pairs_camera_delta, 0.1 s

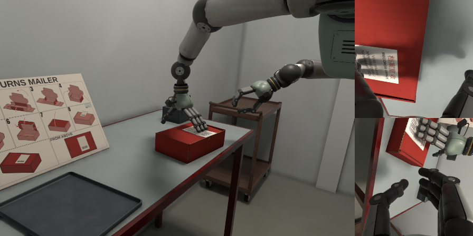R 252 -48 1109, -81 54 23, -58 -80 -18, 20, tips 0 -20 145, 23 18 146, 0 18 147, -23 17 146. L 18 42 1101, 2 98 21, -77 -12 63, 126, tips 0 103 125, 23 -102 129, 0 -102 129, -23 -103 128. Base. Camera 407, 6 -96 -28

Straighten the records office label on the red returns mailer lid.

R: position x=+0 y=+0 z=+0 grip=+1 thumb thumb_x=+0 thumb_y=-1 thumb_z=+0 index index_x=+0 index_y=+0 index_z=+0 middle middle_x=+0 middle_y=+0 middle_z=+0 ring ring_x=+0 ring_y=+0 ring_z=+0 | L: position x=+17 y=+3 z=-12 rotation rx=-0.1 ry=+0.1 rz=-0.2 thumb thumb_x=+0 thumb_y=+0 thumb_z=+0 index index_x=+0 index_y=+0 index_z=+0 middle middle_x=+0 middle_y=-1 middle_z=-1 ring ring_x=+0 ring_y=+1 ring_z=+0 | base forward=+0 left=+0 turn_left=+0.0
